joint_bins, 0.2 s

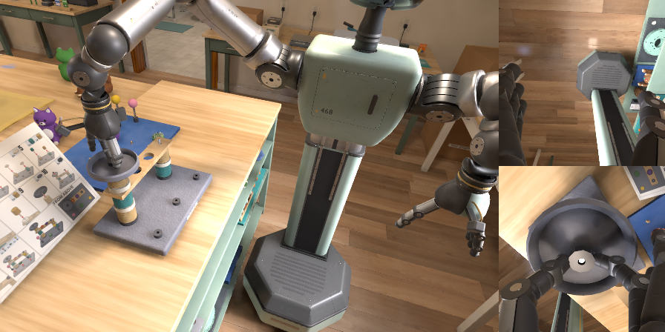R joints -24 136 1 89 -60 43 -129, 491 -544 1102, -1 1 -100, -50 -87 0, 23, tips 0 -21 145, 23 81 144, 0 19 146, -23 84 143. L joints 143 49 -127 129 -74 29 -107, 415 251 1092, 0 0 -100, 0 -100 0, 126, tips 0 76 145, 23 -74 147, 0 -74 147, -23 -74 147. Torso joints 745. Base. Camera 980 -34 1611, -75 -22 -63, -33 94 7

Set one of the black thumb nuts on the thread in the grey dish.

127 133 122 128 136 132 52 16 128 128 128 128 128 128 128 128 128 128 128 128 127 128 128 128 128 128 128 255 128 128 128 128 128 128 128 128 128 128 128 128 129 128 128 128
